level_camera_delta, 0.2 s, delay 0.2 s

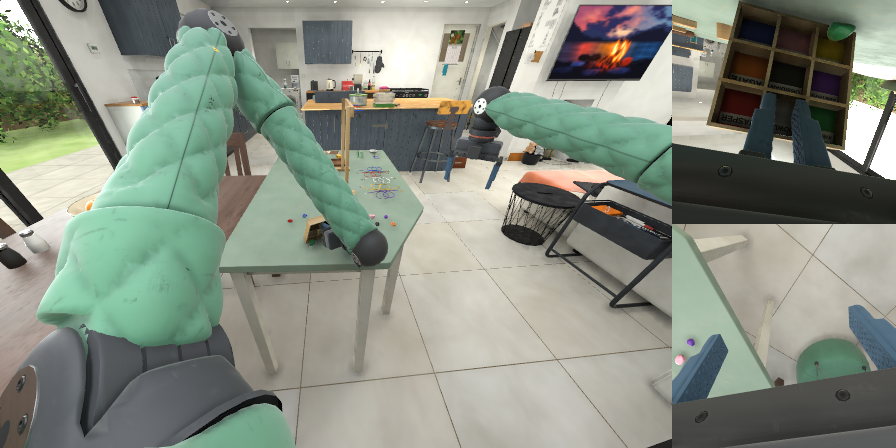R 412 279 666, 0 100 0, 78 0 -63, 110. L -28 383 568, -48 27 83, -87 0 -50, 16. Camera 469, 0 56 83, 100 0 0

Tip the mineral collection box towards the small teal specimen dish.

R499499500500500500500 L483480528474499484503
